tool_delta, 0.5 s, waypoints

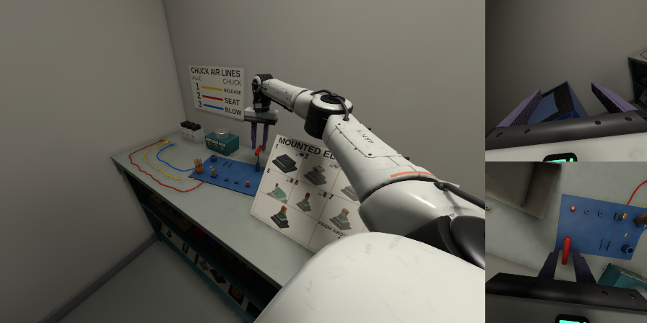R 73 351 639, 0 100 0, -93 0 38, 35. L -584 34 -171, -78 27 56, 62 34 71, 128. Base. Head -42 34. Camera 1374, 0 56 83, 100 0 0

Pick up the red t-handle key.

R500500516500500500465 L500500500 B500500500 E500500
